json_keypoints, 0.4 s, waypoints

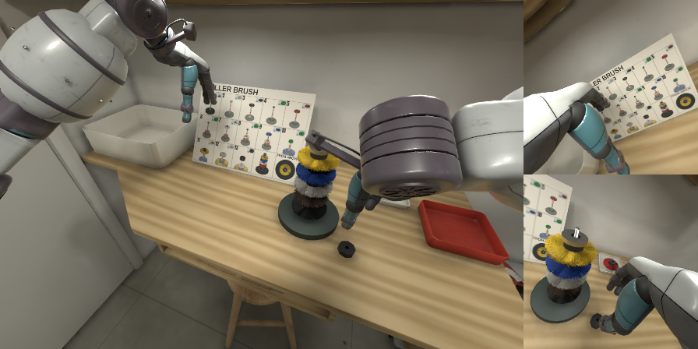R 608 -93 924, 9 8 -99, 86 -50 4, 57, tips 21 19 153, 34 96 154, 9 97 154. L 790 340 1039, 0 0 -100, -100 0 0, 119, tips 22 14 152, 30 -130 154, 6 -130 154. Camera 260 22 1250, 77 20 -60, 25 -97 0
{"right": {"points": [597.3, -102.2, 1042.8, 574.4, -73.9, 922.2, 640.8, -112.4, 925.0], "thumb": [21.4, 19.2, 153.2], "index": [33.6, 96.3, 154.2], "middle": [8.9, 96.7, 154.4]}, "left": {"points": [790.4, 340.3, 1158.6, 720.8, 340.2, 1038.6, 859.8, 340.2, 1038.5], "thumb": [21.5, 13.6, 151.9], "index": [29.9, -129.6, 153.6], "middle": [5.8, -130.1, 154.5]}}

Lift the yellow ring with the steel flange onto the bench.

{"right": {"points": [627.8, -87.4, 1157.1, 617.7, -30.1, 1045.3, 684.5, -68.6, 1046.2], "thumb": [21.2, 19.4, 153.2], "index": [33.2, 96.6, 154.1], "middle": [8.9, 96.9, 154.4]}, "left": {"points": [790.5, 339.8, 1158.9, 721.0, 339.8, 1039.0, 860.0, 339.8, 1038.9]}}
